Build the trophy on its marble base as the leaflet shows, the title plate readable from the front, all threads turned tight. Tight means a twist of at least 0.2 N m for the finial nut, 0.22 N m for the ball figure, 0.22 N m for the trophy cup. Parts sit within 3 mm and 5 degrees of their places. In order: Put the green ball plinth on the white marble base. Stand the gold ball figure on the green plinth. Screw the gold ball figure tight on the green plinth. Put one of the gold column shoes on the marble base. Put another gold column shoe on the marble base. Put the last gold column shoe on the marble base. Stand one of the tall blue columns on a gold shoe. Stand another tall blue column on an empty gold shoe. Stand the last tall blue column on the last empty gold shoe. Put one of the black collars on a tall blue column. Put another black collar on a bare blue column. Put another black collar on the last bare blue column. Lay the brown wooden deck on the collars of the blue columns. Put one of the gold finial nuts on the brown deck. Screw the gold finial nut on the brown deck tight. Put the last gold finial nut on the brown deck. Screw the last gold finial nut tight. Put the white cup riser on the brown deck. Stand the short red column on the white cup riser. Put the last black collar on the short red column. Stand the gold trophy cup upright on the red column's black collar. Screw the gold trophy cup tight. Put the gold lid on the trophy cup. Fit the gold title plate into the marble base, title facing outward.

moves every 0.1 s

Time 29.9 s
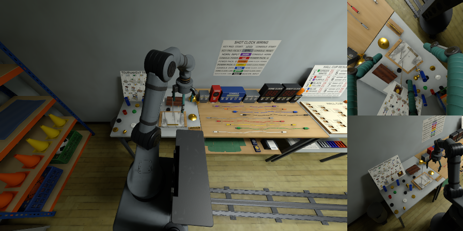C551 R515646394500600500494500400128e488550346 E414551

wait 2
R499500500
B500500499
R498500501 B500500498
R498500501500499500500 B500500497
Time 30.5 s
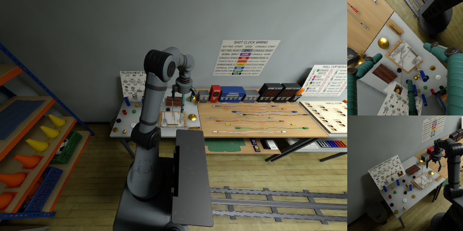C551 R514646394500600500494500400128e488550347 E414551

R497500501 B500500496
R497500500500499500500 B501500496
R496500501500499500500 B501500495
R495500501500499500500 B500500494
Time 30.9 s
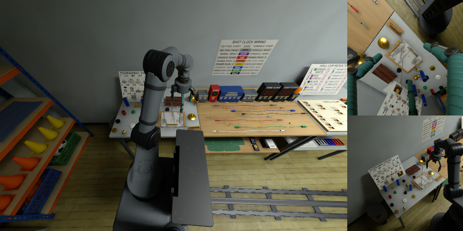C551 R513646394500600500495500400128e487550347 E414551

R495500501500499500500 B500500494
R496500501500499500500 B501500494
R495500501500498500500 B501500493
R493500501500498500500 B501500492
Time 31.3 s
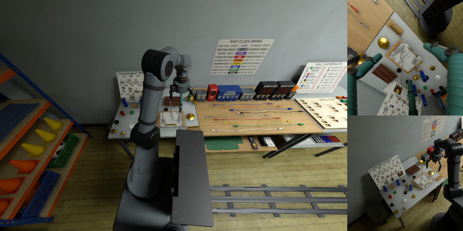C551 R511646395500600500498500400128e486550347 E414551

R493500502500498500500 B501500491
R493500502500498500500 B501500491
R492500502500498500500 B500500490
R491500501500498500500 B500500489
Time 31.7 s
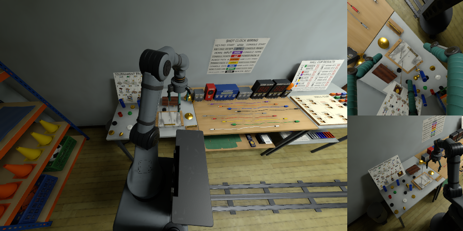C551 R507646395500600500501500400128e484550347 E414551

R492500501500498500500 B501500489
R492500502500498500500 B501500489
R490500502500497500500 B501500488
R489500502500497500500 B501500487
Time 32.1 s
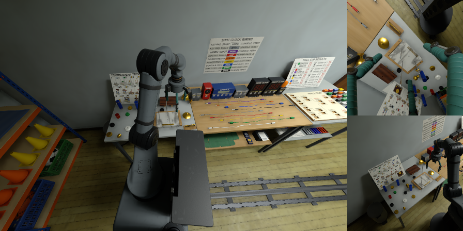C551 R503646396500600499504499400128e481549347 E414551

R490500502500497500500 B502501486
R490500501500497500500 B502501486
R489500501500497500500 B501500485
R487500502500497500500 B501500485
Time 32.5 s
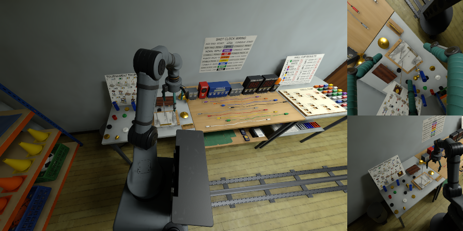C551 R498646397500600500509500400128e479549347 E414551

R488500502500497500500 B501500484
R488500501500497500500 B502500484
R487500500500497501500 B502500483
R486500501500497501500 B502501483
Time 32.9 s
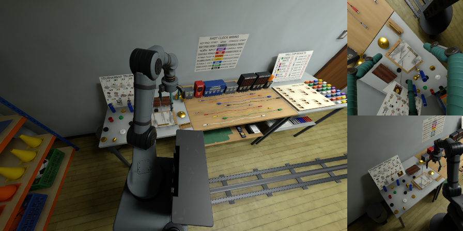C551 R493646397500600500513500401128e476549346 E414551

R486500501500496500500 B501501482
R486500500500496500500 B501500482
R486500501500496500500 B502500482
R485500501500496500500 B502500481
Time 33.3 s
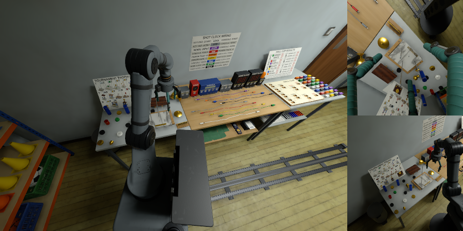C551 R486646398500600500520500402128e472548346 E414551

R484500500500496500500 B502501480
R484500500500496500500 B502501480
R485500500500496500500 B502500480
R484500500500496500500 B502500479
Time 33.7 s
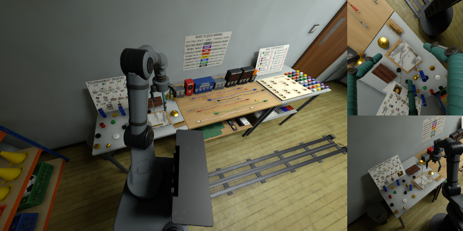C551 R480646398500600500525499403128e469548345 E414551

R484500500500496500500 B502501478
R483500499500496500500 B502501478
R483500498500496500500 B502501478
R482500499500495500500 B502501478
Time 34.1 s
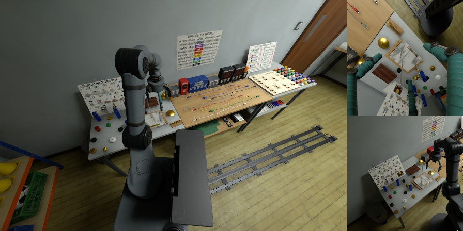C551 R472646397500600500531499405128e465548345 E414551

R482500498500495501500 B502501478
R482500498500495501500 B502501477
R483500497500496500500 B503501477
R482500498500496500500 B503501477
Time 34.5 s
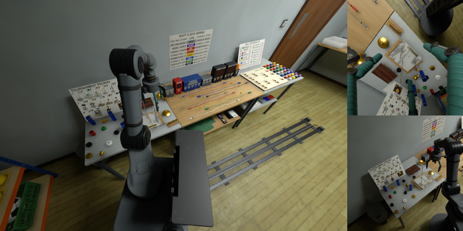C551 R464646396500600500538500408128e461547343 E414551

R481500497500495500500 B502501476
R482500497500495500500 B502501476
R483500496500495500500 B502501476
R481500496500495500500 B502501476
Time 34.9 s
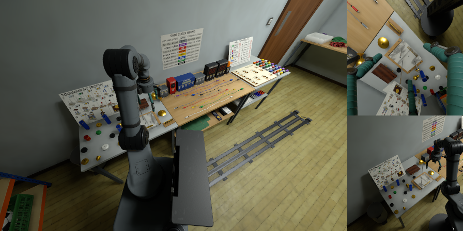C551 R457646395500600500545500411128e456547342 E414551

R481500496500495500500 B502501475
R481500496500495500500 B502502475
R482500495500495500500 B503502475
R481500494500495500500 B503501475
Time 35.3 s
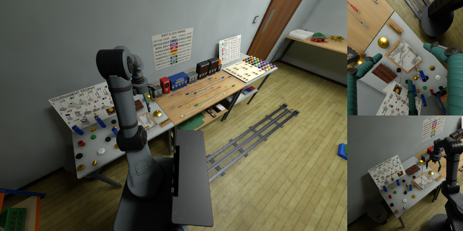C551 R448646393500600500552500414128e452546340 E414551

R481500495500495500500 B502502475
R481500495500495501500 B502502475
R482499493500495501500 B502501475
R481500493499495500500 B502502474
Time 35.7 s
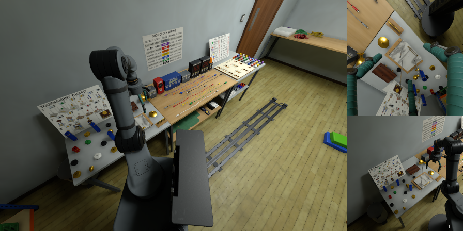C551 R440646390500600500558500419128e448546338 E414551

R481501493499495500500 B502502474
R482500493500495500500 B502502475
R482500493500495500500 B502502475
R482500492500495500500 B503502474
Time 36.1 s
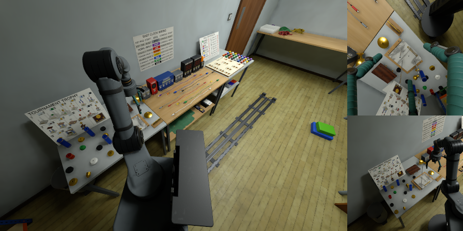C551 R432646387500600499564499423128e444546336 E414551

R482500492500495500500 B502502474
R482500492500495500500 B502502475
R483500491500495500500 B502502475
R482500491500495500500 B502502475
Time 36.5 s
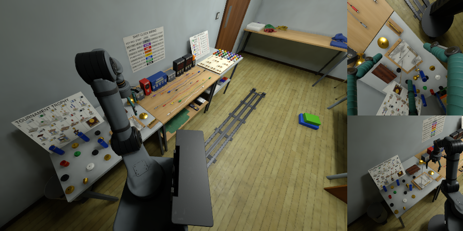C551 R424646383501600500570499429128e441545334 E414551

R482500490500494501500 B502502475
R483500491500494501500 B501502475
R484500490500495500500 B502502475
R484500490500496500500 B502502475
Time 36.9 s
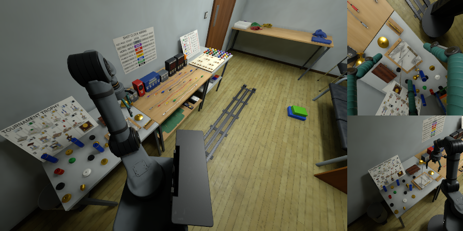C551 R417646379500600500575500434128e437545331 E414551

R482500490500495500500 B501502475
R483500489500495500500 B501502475
R485500490500495500500 B502502476
R485500490500495500500 B502502476
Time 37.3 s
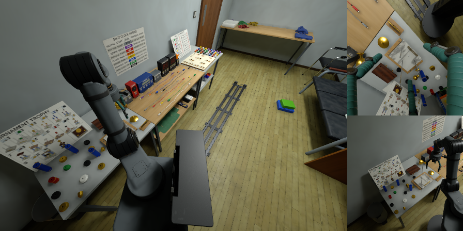C551 R410646375500600500580500440128e434545328 E414551

R484500489499495500500 B501502476
R486500488499495500500 B501502476
R486500489500496500500 B501502477
R485500489500496500500 B501502477
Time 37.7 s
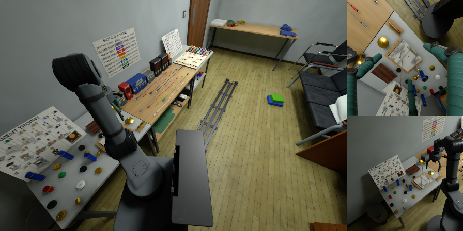C551 R403646370501600500584499446128e431545326 E414551

R485500488500495500500 B502502477
R487500488500495501500 B502503478
R487500489500496501500 B501503478
R488499488500496500500 B501502478
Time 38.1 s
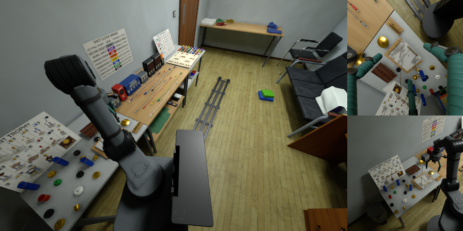C551 R397646365500600500588500452128e428544323 E414551

R487500489500496500500 B500501479
R487501489500496500500 B500502479
R489500488500496500500 B501502479
R489499488500496500500 B501502480
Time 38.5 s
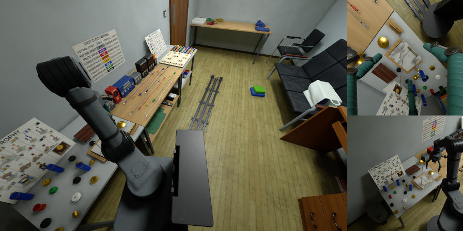C551 R392646360500600500590500457128e426544320 E414551

R488500488500495500500 B501502481
R489500489500496500500 B501502481
R490500489499496500500 B500502481
R491500489499496500500 B500501481
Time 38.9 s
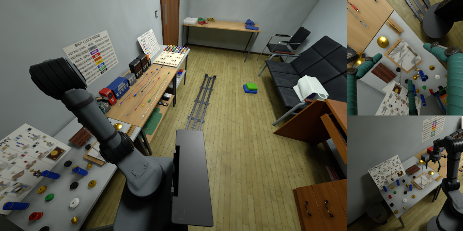C551 R388646355501600500593499463128e424544318 E414551

R491500489500496500500 B501501482
R490501489500497500500 B501502482
R491501489500497500500 B500502483
R492500489500497500500 B500501484
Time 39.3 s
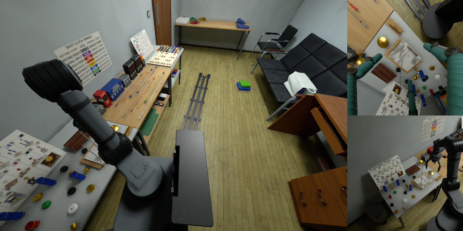C551 R384646350501600500595499468128e422544316 E414551

R493499490500497500500 B501501484
R492500491500497500500 B501502484
R492501490500497500500 B500502485
R493500490500497500500 B500501486
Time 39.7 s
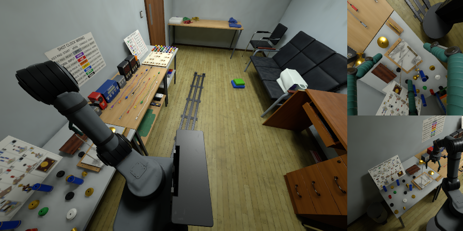C551 R380646346501600500596499473128e420544314 E414551

R494499491500497501500 B500501486
R494500492500497500500 B500501487
R495500491500497500500 B501501488
R494500492 B500501488
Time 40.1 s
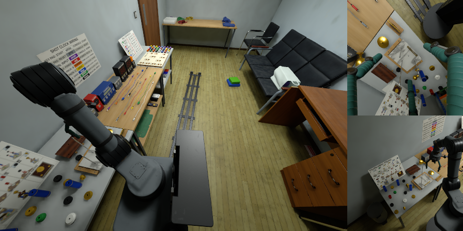C551 R378646342500600500597500477128e420544311 E414551

R494500493500498500500 B500501488
R496499493500498500500 B500501489
R495500493499498500500 B500501490
R496500493499498500500 B501501491
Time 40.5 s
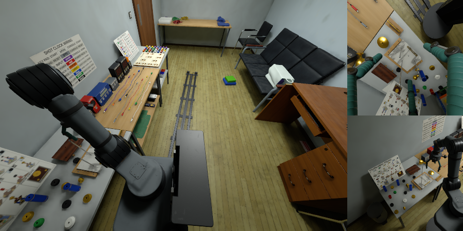C551 R376646339500600500598499479128e418544310 E414551

R495501494500498500500 B500501491
R496501494500498500500 B500501491
R498500494 B500500492
R497500495500499500500 B500500493
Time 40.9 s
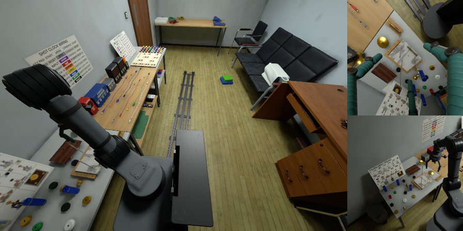C551 R374646336501600500598499482128e418544309 E414551

R497500496500498500500 B500500494
R497500496 B500501495
R498499496 B500501495
R499500497500499500500 B500501495
